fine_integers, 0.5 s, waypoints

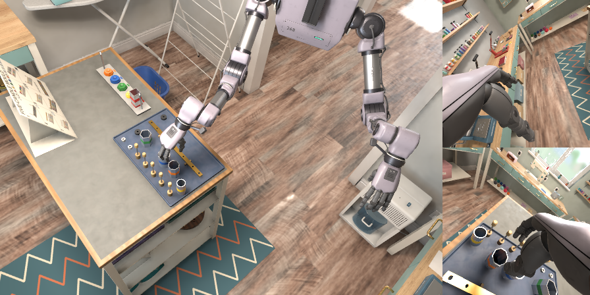R 688 -303 162, 0 1 -100, 91 -41 0, 56, tips 15 11 124, 24 82 125, 5 83 125, -11 40 66, -27 38 59. L 592 425 292, 0 0 -100, -100 0 0, 96, tips 15 12 123, 26 -105 124, 5 -106 125, -16 -106 122, -40 -102 103. Base. Camera 1330 79 1292, -55 -16 -82, -40 91 9
68831,-30327,16226,-26380,-16971,-42,5623,1504,1127,12412,2371,8237,12518,500,8263,12506,-1130,4002,6573,-2705,3762,5920,59225,42514,29248,-22216,22211,1,9600,1503,1198,12309,2592,-10543,12444,500,-10619,12530,-1612,-10633,12168,-3972,-10202,10318,0,0,0

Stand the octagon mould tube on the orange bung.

68961,-30309,7746,-26513,-16894,15,5648,1505,1172,12408,2347,8181,12518,500,8281,12510,-1144,3984,6535,-2710,3758,5909,59227,42515,29252,-22216,22212,1,9600,1500,1196,12309,2592,-10541,12444,500,-10617,12531,-1612,-10633,12168,-3972,-10201,10319,14,16,-1
